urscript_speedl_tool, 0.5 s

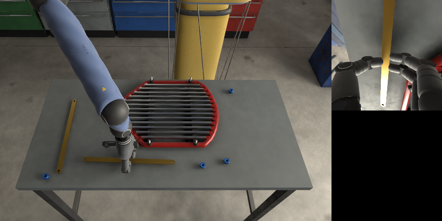R -146 1011 469, 1 100 -1, 3 1 100, 13, tips 0 -20 159, 15 15 160, -15 15 160. Base. Camera 1881, 1 81 59, 100 -1 0

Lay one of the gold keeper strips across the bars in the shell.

speedl(in_tool([-0.046, 0.042, -0.135, -0.01, 0.00, 0.25]), a=5)
rq_move(255)
set_thumb([0.000, 0.003, -0.001])
set_index([0.000, 0.000, 0.000])
set_middle([0.000, 0.000, 0.000])
set_base([0.000, 0.000, 0.000])
